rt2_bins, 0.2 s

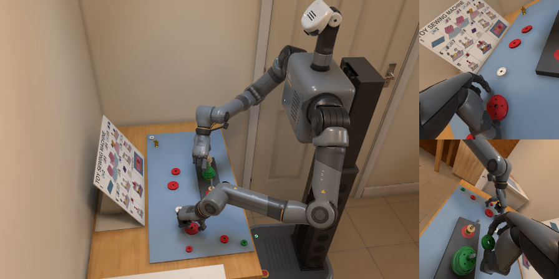R 460 3 128, 0 0 -100, 28 96 0, 16, tips 17 24 107, 26 68 109, 6 45 65, -13 42 58. L 525 240 36, -2 1 -100, -90 44 2, 41, tips 17 -7 117, 27 -85 118, 6 -44 75, -13 -40 67. Base. Camera 541 1135 1181, -7 -78 -63, -100 8 2

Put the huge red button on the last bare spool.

0 117 114 132 127 128 123 251 128 128 128 128 128 128 128 128 128 128 128 128 128 128 128 128 128 128 148 128 128 128 128 128 128 128 128 128 128 128 128 128 128 128
